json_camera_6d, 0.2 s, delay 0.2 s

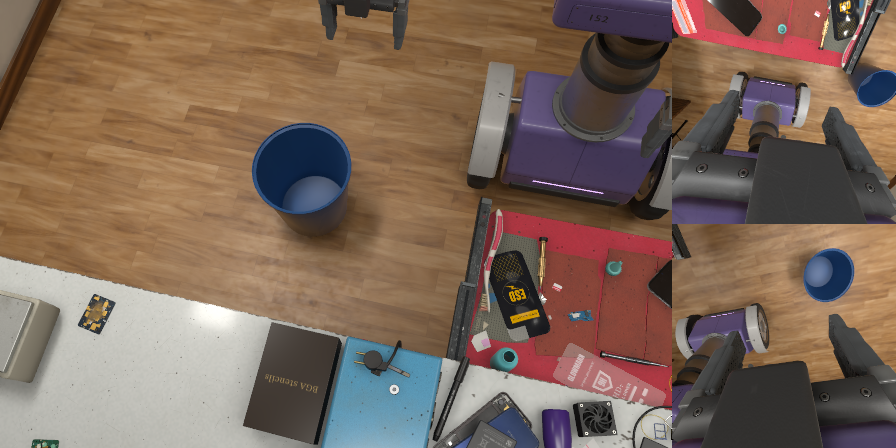R 44 -290 932, 7 43 90, -97 -19 17, 94. L 438 -89 753, 9 34 93, -97 -19 17, 94. Camera 1762, -9 -34 -93
{"right": {"position": [0.044, -0.290, 0.932], "rotation": [-0.245, 0.884, -0.399, -0.967, -0.193, 0.166], "gripper": 0.094}, "left": {"position": [0.438, -0.089, 0.753], "rotation": [-0.238, 0.919, -0.315, -0.967, -0.193, 0.166], "gripper": 0.094}}

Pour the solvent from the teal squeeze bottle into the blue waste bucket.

{"right": {"position": [0.080, -0.230, 0.906], "rotation": [-0.256, 0.732, -0.631, -0.967, -0.191, 0.171], "gripper": 0.094}, "left": {"position": [0.463, -0.084, 0.749], "rotation": [-0.237, 0.919, -0.315, -0.967, -0.193, 0.166], "gripper": 0.094}}
